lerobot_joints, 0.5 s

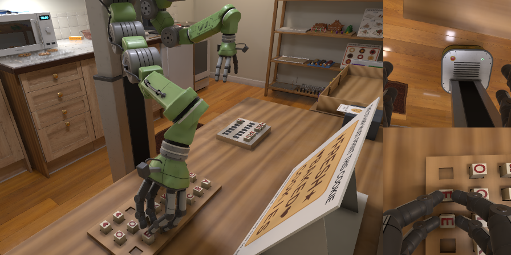R joints 37 29 30 33 126 95 -54, 501 -646 41, -8 -46 -88, -99 16 0, 8, tips 18 -11 147, 18 13 147, -18 17 147, -18 -17 147. L joints -4 -60 90 85 113 156 -153, 343 181 127, 0 0 -100, 0 -100 0, 126, tips 18 74 147, 18 -74 147, -18 -74 147, -18 74 147. Torso joints 765. Base. Camera 773 -978 486, -42 78 -46, 89 46 -2
{"right_j1.pos": 37.0, "right_j2.pos": 28.6, "right_j3.pos": 30.5, "right_j4.pos": 33.1, "right_j5.pos": 126.4, "right_j6.pos": 94.9, "right_j7.pos": -54.2, "right_grip.pos": 7, "right_thumb_x.pos": 18.4, "right_thumb_y.pos": -11.3, "right_thumb_z.pos": 146.6, "right_index_x.pos": 18.4, "right_index_y.pos": 13.1, "right_index_z.pos": 146.8, "right_middle_x.pos": -18.4, "right_middle_y.pos": 17.2, "right_middle_z.pos": 147.3, "right_ring_x.pos": -18.4, "right_ring_y.pos": -17.0, "right_ring_z.pos": 147.1, "left_j1.pos": -3.5, "left_j2.pos": -59.5, "left_j3.pos": 90.0, "left_j4.pos": 85.1, "left_j5.pos": 113.4, "left_j6.pos": 155.6, "left_j7.pos": -153.1, "left_grip.pos": 100, "left_thumb_x.pos": 18.4, "left_thumb_y.pos": 74.0, "left_thumb_z.pos": 146.6, "left_index_x.pos": 18.4, "left_index_y.pos": -74.1, "left_index_z.pos": 146.5, "left_middle_x.pos": -18.4, "left_middle_y.pos": -74.1, "left_middle_z.pos": 146.5, "left_ring_x.pos": -18.4, "left_ring_y.pos": 74.1, "left_ring_z.pos": 146.5, "t1.pos": 765.4, "forward.pos": 0.0, "left.pos": 0.0, "turn_left.pos": 0.0}

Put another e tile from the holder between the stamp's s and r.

{"right_j1.pos": 37.0, "right_j2.pos": 28.5, "right_j3.pos": 30.4, "right_j4.pos": 33.2, "right_j5.pos": 126.4, "right_j6.pos": 94.8, "right_j7.pos": -54.0, "right_grip.pos": 0, "right_thumb_x.pos": 18.4, "right_thumb_y.pos": -5.8, "right_thumb_z.pos": 145.6, "right_index_x.pos": 18.4, "right_index_y.pos": 5.5, "right_index_z.pos": 145.0, "right_middle_x.pos": -18.4, "right_middle_y.pos": 12.2, "right_middle_z.pos": 145.2, "right_ring_x.pos": -18.4, "right_ring_y.pos": -13.3, "right_ring_z.pos": 145.4, "left_j1.pos": -3.5, "left_j2.pos": -59.5, "left_j3.pos": 90.0, "left_j4.pos": 85.1, "left_j5.pos": 113.4, "left_j6.pos": 155.6, "left_j7.pos": -153.1, "left_grip.pos": 100, "left_thumb_x.pos": 18.4, "left_thumb_y.pos": 74.0, "left_thumb_z.pos": 146.6, "left_index_x.pos": 18.4, "left_index_y.pos": -74.1, "left_index_z.pos": 146.5, "left_middle_x.pos": -18.4, "left_middle_y.pos": -74.1, "left_middle_z.pos": 146.5, "left_ring_x.pos": -18.4, "left_ring_y.pos": 74.1, "left_ring_z.pos": 146.5, "t1.pos": 765.4, "forward.pos": -0.1, "left.pos": 0.0, "turn_left.pos": 0.0}
